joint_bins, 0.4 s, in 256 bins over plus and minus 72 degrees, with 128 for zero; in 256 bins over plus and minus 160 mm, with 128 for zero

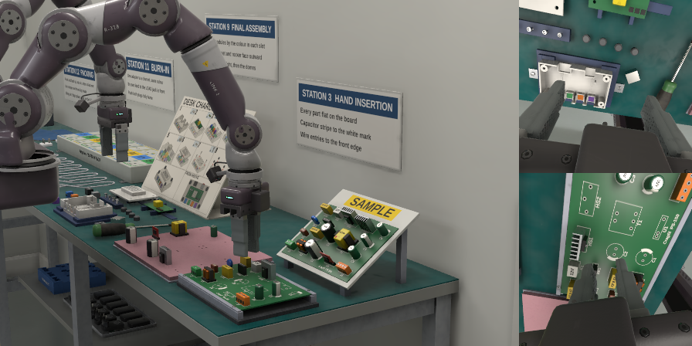R joints 28 36 27 89 -1 27 39, 421 -380 77, 0 -1 -100, -91 -41 0, 26. L joints 16 28 13 109 0 31 -16, 418 290 155, 0 0 -100, 0 -100 0, 94. Torso joints 765. Base. Camera -356 -1762 555, 49 84 -21, 86 -51 -1

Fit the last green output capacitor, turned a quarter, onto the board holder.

101 127 129 129 128 127 124 70 128 128 128 128 128 128 128 255 128 128 128 128
